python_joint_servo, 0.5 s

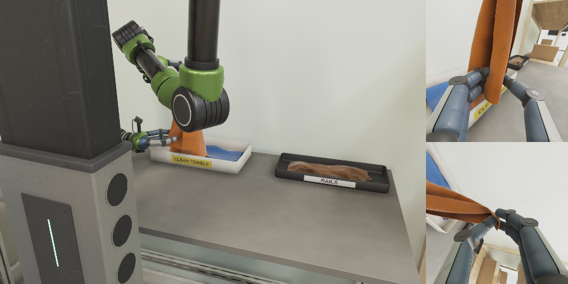R joints -60 -3 120 -35 -109 63, 433 13 339, 91 -30 -30, 30 -4 95, 0, tips 0 -6 146, 12 6 148, -12 4 147. L joints 12 -3 57 81 -103 -37, 427 57 122, 59 -81 0, -81 -59 0, 5, tips 0 11 146, 12 -12 146, -12 -11 147. Torso joints 834. Base. Camera -596 -514 566, 86 35 -37, 38 -93 0
right.servo_j([-1.053, -0.044, 2.088, -0.607, -1.897, 1.102])
right.gripper.move(0.000)
right.move_thumb(0.000, -0.006, 0.146)
right.move_index(0.012, 0.006, 0.148)
right.move_middle(-0.012, 0.004, 0.147)
left.servo_j([0.210, -0.046, 0.998, 1.411, -1.798, -0.638])
left.gripper.move(0.005)
left.move_thumb(0.000, 0.011, 0.146)
left.move_index(0.012, -0.012, 0.146)
left.move_middle(-0.012, -0.011, 0.147)
torso.move(0.834)
base.move(0.000, 0.000, 0.000)

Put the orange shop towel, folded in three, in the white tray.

right.move_thumb(0.000, 0.012, 0.137)
right.move_index(0.012, -0.010, 0.140)
right.move_middle(-0.012, -0.009, 0.140)
left.gripper.move(0.000)
left.move_thumb(0.000, 0.004, 0.146)
left.move_index(0.012, -0.003, 0.147)
left.move_middle(-0.012, 0.000, 0.147)
